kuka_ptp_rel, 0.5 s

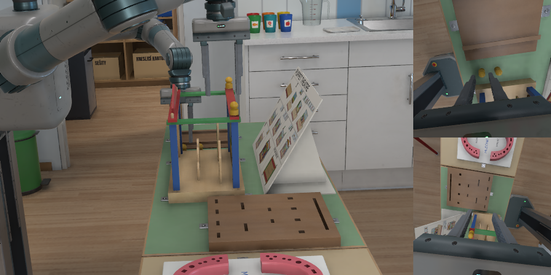R joints 120 43 -103 108 -68 90 -27, 550 -223 308, 0 0 -100, -100 0 0, 60. L joints 83 63 -101 132 78 -72 -19, 432 269 28, 0 -14 -99, 100 0 0, 38. Torso joints 660. Base. Camera 501 -1658 660, 0 95 -31, 100 -2 -4

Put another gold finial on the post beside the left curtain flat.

L: PTP_REL {A1 -3.11, A2 -0.73, A3 -0.95, A4 -1.65, A5 -3.37, A6 2.06, A7 -0.11}
